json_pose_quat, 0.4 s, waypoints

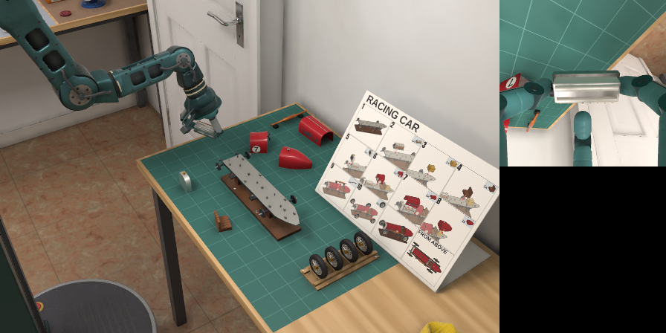R 535 48 112, 29 37 -88, -15 93 34, 51, tips 0 -43 152, 41 24 152, -10 6 144. Base. Camera 65 -1184 997, 34 71 -62, 90 -44 -2
{"arm": {"position": [0.535, 0.048, 0.112], "rotation": [0.159, -0.048, 0.969, 0.185], "gripper": 0.051, "thumb": [0.000, -0.043, 0.152], "index": [0.041, 0.024, 0.152], "middle": [-0.010, 0.006, 0.144]}, "base": [0.000, 0.000, 0.000]}

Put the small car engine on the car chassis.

{"arm": {"position": [0.534, 0.013, 0.123], "rotation": [0.238, 0.278, 0.888, 0.279], "gripper": 0.036, "thumb": [0.000, -0.017, 0.145], "index": [0.008, 0.007, 0.141]}}
